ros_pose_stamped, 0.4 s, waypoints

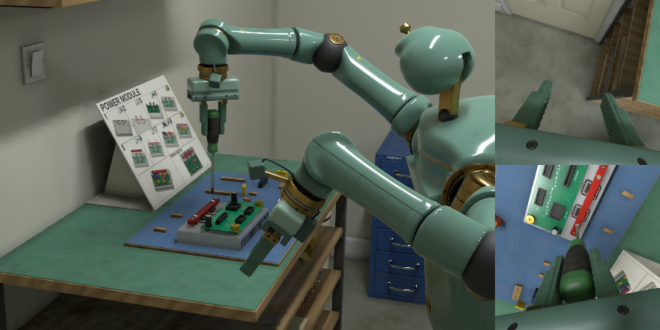R 628 -285 235, 1 -2 -100, 94 34 0, 29. L 516 348 182, 54 -11 -83, -21 -98 -1, 60. Camera 491 1568 702, 3 -96 -29, -100 -3 1
right_pose: {position: {x: 0.6284, y: -0.2853, z: 0.2350}, orientation: {x: 0.572, y: 0.820, z: -0.006, w: 0.011}}
right_gripper: {position: 0.0293}
left_pose: {position: {x: 0.5163, y: 0.3478, z: 0.1822}, orientation: {x: 0.952, y: -0.101, z: 0.288, w: 0.027}}
left_gripper: {position: 0.0603}

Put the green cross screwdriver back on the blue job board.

right_pose: {position: {x: 0.6271, y: -0.2875, z: 0.2255}, orientation: {x: 0.533, y: 0.846, z: -0.005, w: 0.011}}
right_gripper: {position: 0.0195}
left_pose: {position: {x: 0.5164, y: 0.3478, z: 0.1822}, orientation: {x: 0.952, y: -0.101, z: 0.288, w: 0.027}}
